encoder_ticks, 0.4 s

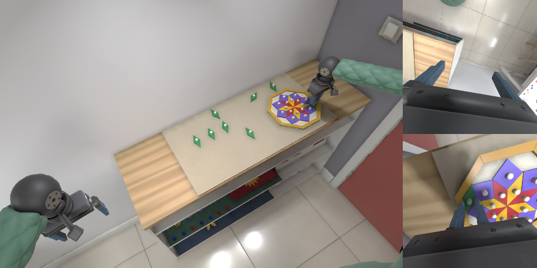R joints 40 75 -52 91 77 -79 18, 687 -680 54, 0 -1 -100, 8 100 -1, 23. L joints 82 72 -75 122 91 -97 49, 626 394 324, 0 0 -100, 0 100 0, 110. Torso joints 800. Base. Camera 264 186 990, 51 -26 -82, -55 -83 -8
2499,2898,1452,3087,2928,1154,2256,23,2977,2872,1196,3437,3089,942,2610,110,800,0,0,2048

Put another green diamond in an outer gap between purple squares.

2554,2828,1464,3023,2900,1091,2269,23,2977,2871,1196,3435,3089,942,2609,110,800,0,0,2048
